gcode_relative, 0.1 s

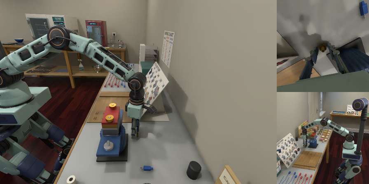R 655 -115 24, -1 -1 -100, -28 -96 1, 42. Base. Camera 631 -600 514, 6 88 -47, 100 -5 3

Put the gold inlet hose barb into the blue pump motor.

G4 P0
